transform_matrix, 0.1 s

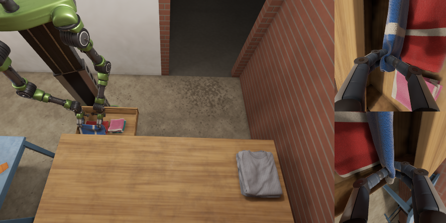R 221 -93 750, 59 -26 -77, 73 -23 64, 3, tips 0 -8 143, 12 11 146, -12 12 146. L 272 73 750, 54 -37 -76, -74 23 -64, 0, tips 0 -1 143, 12 -14 149, -12 -21 145. Base. Camera 1064 483 2293, -44 14 -89, 29 96 0
right matrix: 0.338 0.734 0.589 0.221 0.939 -0.227 -0.256 -0.093 -0.054 0.640 -0.767 0.750; gripper: 0.003; thumb: 0.000 -0.008 0.143; index: 0.012 0.011 0.146; middle: -0.012 0.012 0.146
left matrix: -0.406 -0.737 0.540 0.272 -0.902 0.228 -0.367 0.073 0.148 -0.636 -0.757 0.750; gripper: 0.000; thumb: 0.000 -0.001 0.143; index: 0.012 -0.014 0.149; middle: -0.012 -0.021 0.145
base: 0.000 0.000 0.000

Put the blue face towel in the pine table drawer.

right matrix: 0.338 0.742 0.579 0.214 0.940 -0.228 -0.255 -0.092 -0.057 0.630 -0.774 0.748; gripper: 0.000; thumb: 0.000 0.014 0.130; index: 0.012 -0.007 0.137; middle: -0.012 -0.009 0.137
left matrix: -0.407 -0.738 0.538 0.265 -0.902 0.230 -0.366 0.075 0.146 -0.634 -0.759 0.749; thumb: 0.000 -0.022 0.128; index: 0.012 0.018 0.133; middle: -0.012 -0.011 0.141
